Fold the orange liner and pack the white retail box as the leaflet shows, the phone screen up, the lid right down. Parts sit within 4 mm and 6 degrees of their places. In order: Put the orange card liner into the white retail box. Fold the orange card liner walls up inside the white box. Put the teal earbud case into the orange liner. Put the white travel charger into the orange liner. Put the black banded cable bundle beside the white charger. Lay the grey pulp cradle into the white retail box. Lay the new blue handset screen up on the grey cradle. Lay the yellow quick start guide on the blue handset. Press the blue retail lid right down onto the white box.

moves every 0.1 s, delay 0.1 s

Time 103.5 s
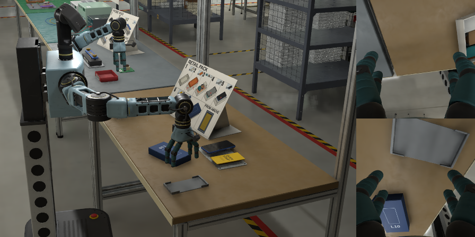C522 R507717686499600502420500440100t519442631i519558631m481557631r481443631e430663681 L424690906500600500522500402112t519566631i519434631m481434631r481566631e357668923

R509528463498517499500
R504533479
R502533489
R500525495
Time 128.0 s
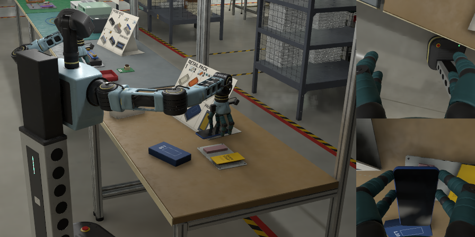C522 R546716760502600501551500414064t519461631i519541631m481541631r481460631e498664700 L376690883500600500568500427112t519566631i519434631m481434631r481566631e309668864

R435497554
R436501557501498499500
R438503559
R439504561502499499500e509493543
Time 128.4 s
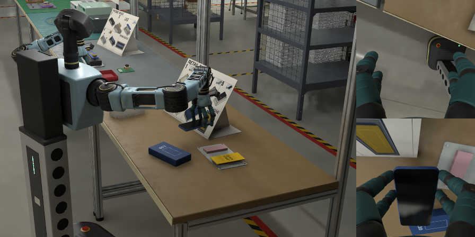C522 R525715779504600501554499416064t519461631i519541631m481541631r481460631e500661707 L375690883500600500568500427112t519566631i519434631m481434631r481566631e309669864

R441504562e508493550
R442504563502499499500e505492556
R443504563502500499500e502494560
R443503564e497493565
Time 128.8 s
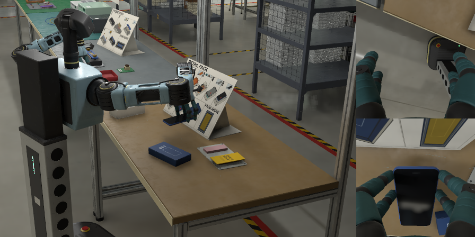C522 R509716796506600502554499416064t519461631i519541631m481541631r481460631e502659718 L375690883500600500568500427112t519566631i519434631m481434631r481566631e309668864

R442502563502501499500
R441501563502500499500
R440500561502500499500
R439499561502500499500e475497569
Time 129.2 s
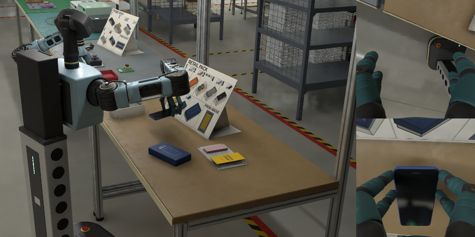C522 R492717816507600503554499416064t519461631i519541631m481541631r481460631e500658738 L375690883500600500568500427112t519566631i519434631m481434631r481566631e309669864

R438499560503500499500e469497568
R438500559e463495565
R437500558503499498500e453485563
R438500558e445485561
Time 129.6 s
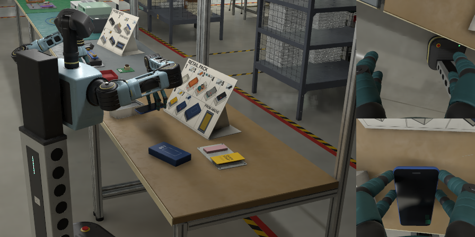C522 R474717835509600504554499416064t519461631i519541631m481541631r481460631e492656759 L375690883500600500568500427112t519566631i519434631m481434631r481566631e309669864

R439499557502498498500e439492559
R442499555502498498500e438504552
R449500547e442510543
R459501537503498499500e451511533
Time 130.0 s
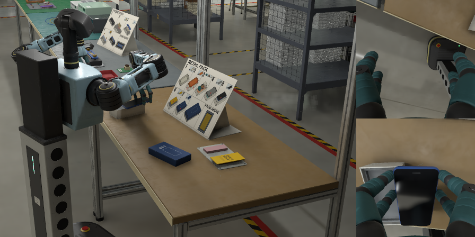C522 R456717853511599505555498417064t519461631i519541631m481541631r481460631e475654778 L375690883500600500568500427112t519566631i519434631m481434631r481566631e309668864

R474501523
hold
hold
R498499500
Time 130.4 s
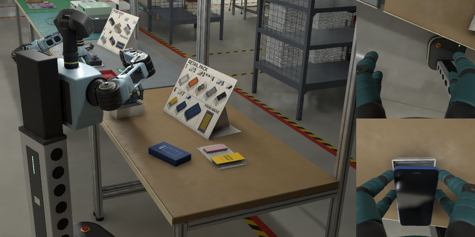C522 R446717863512599507556499417064t519461631i519541631m481541631r481460631e462656786 L375690883500600500568500427112t519566631i519434631m481434631r481566631e310668864

hold
R499499499
hold
R499500498501499498500
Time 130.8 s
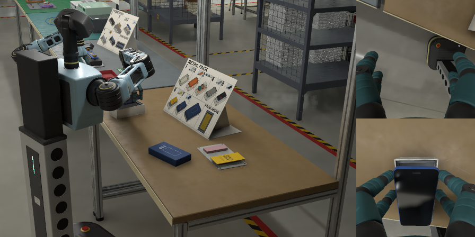C522 R445717863512599508556500417064t519461631i519541631m481541631r481460631e462656786 L375690883500600500568500427112t519566631i519434631m481434631r481566631e309668864

R499502498502499496500
R498507498503499496500
R498512498
R499513498
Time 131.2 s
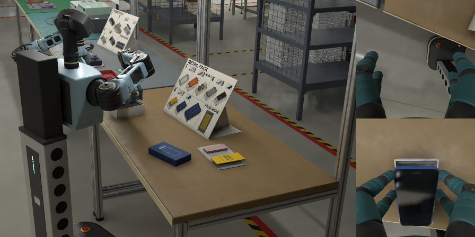C522 R445719863515598510557499418064t519461631i519541631m481541631r481460631e463656786 L375690883500600500568500427112t519566631i519434631m481434631r481566631e309668864

R499511497
R498506497e496497502
R497503496e495492501
Re494490501
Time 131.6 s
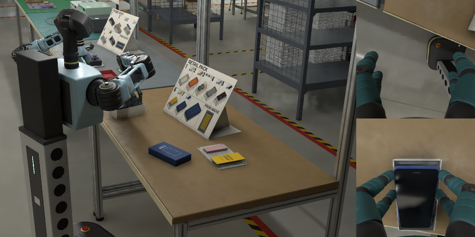C522 R445722863515598510557500418064t519461631i519541631m481541631r481460631e463657786 L375690883500600500568500427112t519566631i519434631m481434631r481566631e309668864

hold
hold
hold
hold
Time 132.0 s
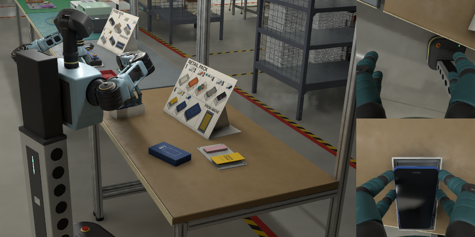C522 R444722863515598510557500418064t519461631i519541631m481541631r481460631e462654786 L375690883500600500568500427112t519566631i519434631m481434631r481566631e309668864

hold
R500499497
hold
hold
R500500498
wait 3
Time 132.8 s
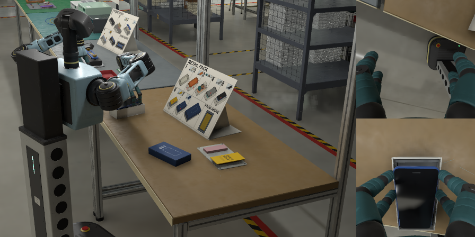C522 R444722862515598510557500418065t519461631i519542631m481541631r481460631e462654785 L375690883500600500568500427112t519566631i519434631m481434631r481566631e309668864

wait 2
R500500498t500508499i500487499m500487499r500513499
Rt500501500i500501500m500501500r500500501
Rt500498500i500502500m500502500r500498500
Rt500496500i500504500m500504500r500496500
R500499498t500492500i500506500m500506500r500494500
Ri500505500m500505500
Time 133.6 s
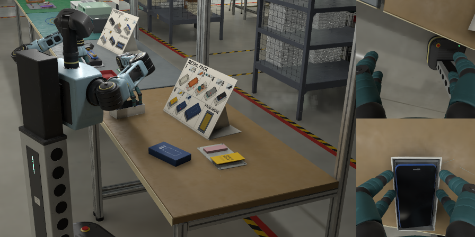C522 R444723862515598510557500418074t519456631i519546631m481545631r481456631e462654785 L375690883500600500568500427112t519566631i519434631m481434631r481566631e309668864

Rt500497500i500501500m500502500
Rr500499500
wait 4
R500499497e497496501
hold
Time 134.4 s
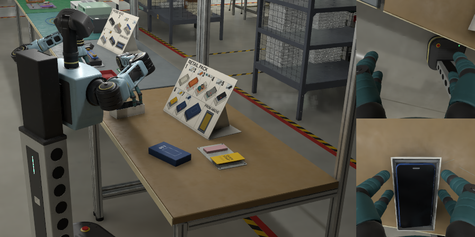C522 R444723862515598510557500418078t519453631i519547631m481547631r481453631e462654785 L375690883500600500568500427112t519566631i519434631m481434631r481566631e309668864

hold
hold
hold
hold
R501500498497500503500
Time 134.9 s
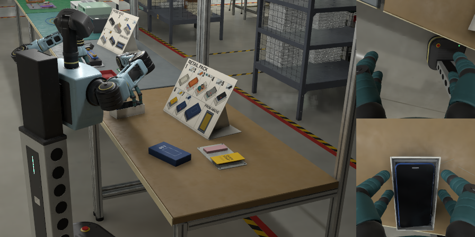C522 R444723862515598510557500418078t519453631i519547631m481547631r481453631e462653785 L375690883500600500568500427112t519566631i519434631m481434631r481566631e309668864

R502500498495501507500
R502501498493501511500
R503501498492501512500
R503502497493501510500
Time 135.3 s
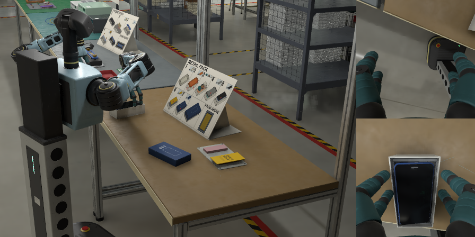C522 R445723862508600505557499418078t519453631i519547631m481547631r481453631e462655786 L375690883500600500568500427112t519566631i519434631m481434631r481566631e309668864

R502502496495501507500
R502502496
R502500495499500502500
R502500495
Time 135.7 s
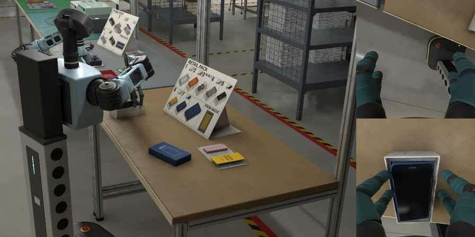C522 R445724861500600499556499417078t519453631i519547631m481547631r481453631e462658786 L375690883500600500568500427112t519566631i519434631m481434631r481566631e309668864

R502499495
hold
R501499497
hold
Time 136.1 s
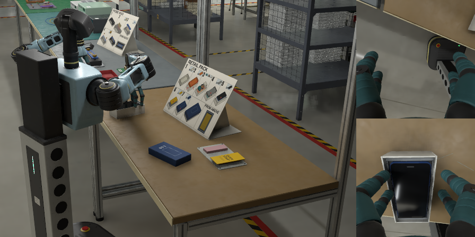C522 R446724860500600499556500417078t519453631i519547631m481547631r481453631e463658786 L375690883500600500568500427112t519566631i519434631m481434631r481566631e309668864

hold
R501484497
R504471494
R517467479500501500500e522476482
R532475462500502500500e540473468
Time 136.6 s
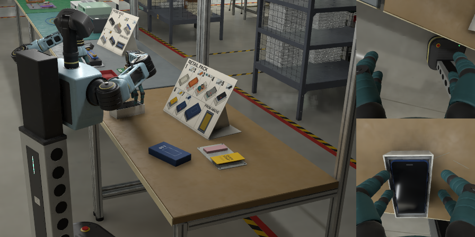C522 R447717858500600500556500417078t519453631i519547631m481547631r481453631e465655784 L375690883500600500568500427112t519566631i519434631m481434631r481566631e309668864

R546485447500503500500
R553493439t500499500i500501500m500501500r500499500
R555498435499503500500
R556500434499503500500e546490439
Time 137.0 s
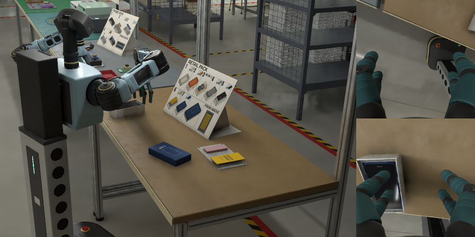C522 R460714844500600501554500416079t519453631i519547631m481547631r481452631e478648773 L375690883500600500568500427112t519566631i519434631m481434631r481566631e309668864

R556501433499503501500e540493436
R556502433499503501500
R556502433499503501500
R556502433499503500500
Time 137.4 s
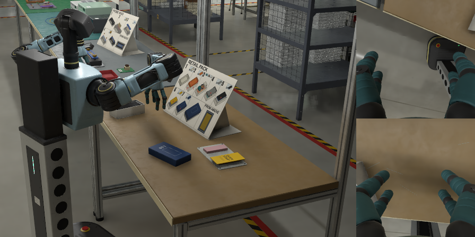C522 R477714825500600501552501414080t519452631i519548631m481548631r481452631e492646753 L375690883500600500568500427112t519566631i519434631m481434631r481566631e309669864

R556502433499503500500e518506433
R557502433498503500500t500499500i500501500m500501500r500499500e512507433
R556502433498503500500e507509435
R556502433498503500500e503513437
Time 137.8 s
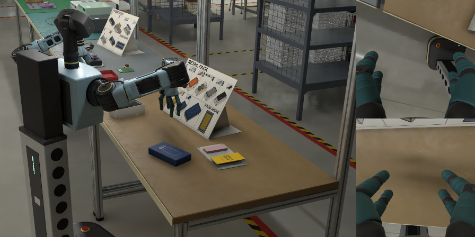C522 R497715802500600501548501412081t519451631i519548631m481548631r481452631e499648726 L375690883500600500568500427112t519566631i519434631m481434631r481566631e309669864

R556502434499503500500e499515440
R557502434499503500500i500501500m500501500e495516443
R557502433499503499500e492517448
R557502433499503499500t500499500r500499500e490518452
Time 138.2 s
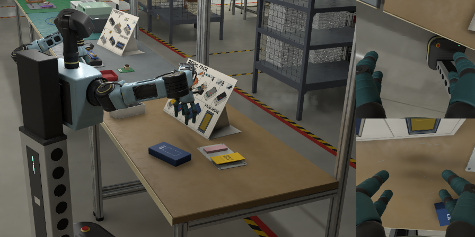C522 R512715785499600501546501411081t519451631i519549631m481549631r481451631e499651711 L375690883500600500568500427112t519566631i519434631m481434631r481566631e309669864

R556502433499503499500e489518458
R556502433499503500500e489516465
R556503433499503500500
R557503433i500501500m500501500
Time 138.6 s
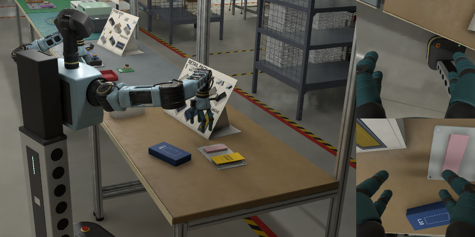C522 R530715765499600501543501410082t519451631i519549632m481549631r481451631e496657697 L375690883500600500568500427112t519566631i519434631m481434631r481566631e309669864

R557502434499503499500
R556502434499503499500t500499500r500499500
R555503434499503499500m500501500
R552507437498503499500
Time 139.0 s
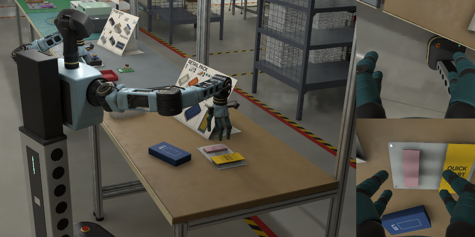C522 R549716742499600501540501408084t519450631i519550632m481550631r481450631e493662690 L375690883500600500568500427112t519566631i519434631m481434631r481566631e309669864

R544515447
R533523460498502499500
R520530474
R511531485
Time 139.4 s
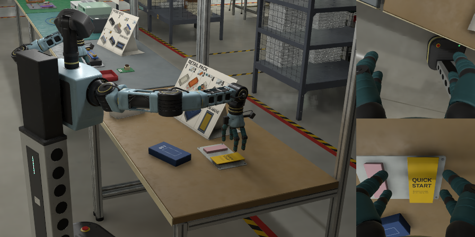C522 R561722728499600500538501408084t519450631i519550632m481550631r481450631e494663692 L376690883500600500568500427112t519566631i519434631m481434631r481566631e309669864

R505524492
hold
R500505499500500499500
hold
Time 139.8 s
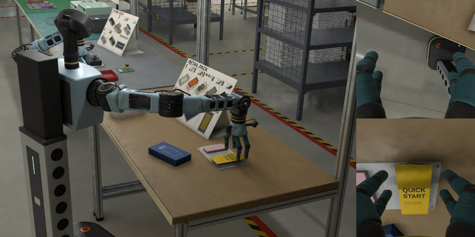C522 R562728727499600499538500407084t519450631i519550632m481550631r481450631e495664693 L376690883500600500568500427112t519566631i519434631m481434631r481566631e309669864

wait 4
R499500500
R499500501
hold
hold
hold
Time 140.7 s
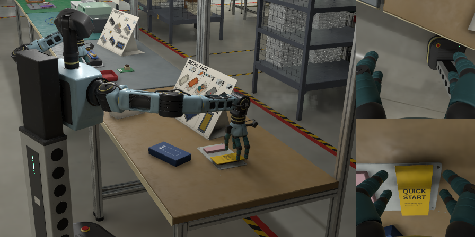C522 R563729727500600500538500407084t519450631i519550632m481550631r481450631e495664693 L376690883500600500568500427112t519566631i519434631m481434631r481566631e309669864

hold
R498501500
R498504500
R498506500
R499507500
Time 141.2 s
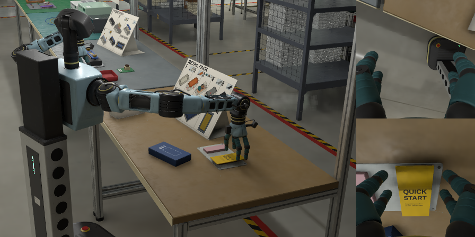C522 R562730727500600500538500407084t519450631i519550632m481550631r481450631e495665693 L376690883500600500568500427112t519566631i519434631m481434631r481566631e309669864

R499507501
R499507501
R499507500
R499507500
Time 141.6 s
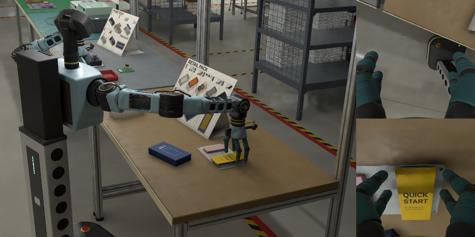C522 R562732727500600500538500407084t519450631i519550632m481550631r481450631e495665693 L376690883500600500568500427112t519566631i519434631m481434631r481566631e309669864

R499505499
hold
hold
hold
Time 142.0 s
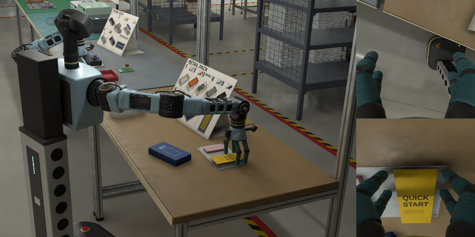C522 R562734727500600500538500407084t519450631i519550632m481550631r481450631e495665693 L376690883500600500568500427112t519566631i519434631m481434631r481566631e309669864

Rt500504500i500498500m500497500r500503500
Rt500513500i500489500m500488500r500511500
hold
Rt500506500i500490500m500489500r500511500
Rt500505500i500496499m500496499r500504499
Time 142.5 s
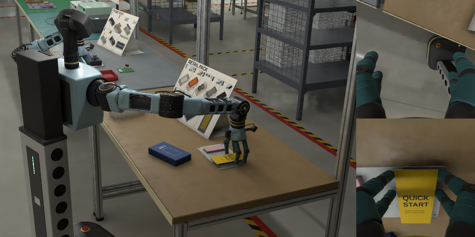C522 R562734727500600500538500407064t519461631i519541632m481541631r481459631e495665693 L376690883500600500568500427112t519566631i519434631m481434631r481566631e309669864

Rt500501500i500500499m500499500r500500499
Rt500505500i500495500m500494500r500505500
Rt500508499i500488499m500488499r500511499
Rt500510499i500485499m500485499r500514499
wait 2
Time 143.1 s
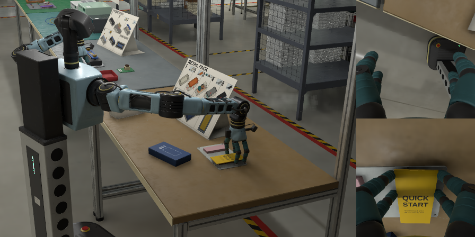C522 R562734727500600500538500407061t519462631i519540631m481539631r481461631e495665693 L376690883500600500568500427112t519566631i519434631m481434631r481566631e309669864

R499485500
R499469500
R499452500
R499443500
R499445500
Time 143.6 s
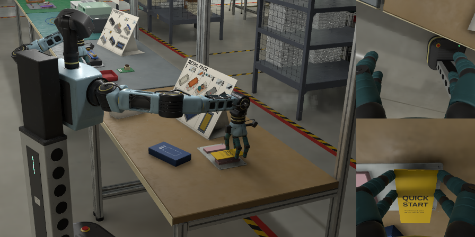C522 R562726727500600500538500407061t519462631i519540631m481539631r481461631e494664692 L376690883500600500568500427112t519566631i519434631m481434631r481566631e309669864

R499453499
R499469499
hold
hold
